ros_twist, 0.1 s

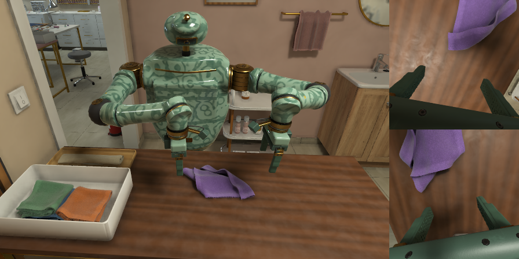R 465 5 136, -5 0 -100, 99 15 -5, 79. L 461 303 170, -4 -9 -100, -99 -10 5, 100. Base. Camera 1153 98 686, -86 -5 -51, -6 100 0

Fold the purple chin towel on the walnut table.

right_twist: {linear: {x: 0.004, y: 0.170, z: -0.082}, angular: {x: -0.01, y: -0.06, z: -0.12}}
right_gripper: {position: 0.075}
left_twist: {linear: {x: 0.010, y: 0.112, z: -0.004}, angular: {x: -0.18, y: -0.05, z: 0.00}}
left_gripper: {position: 0.100}
cmd_vel: {linear: {x: 0.000, y: 0.000}, angular: {z: 0.00}}
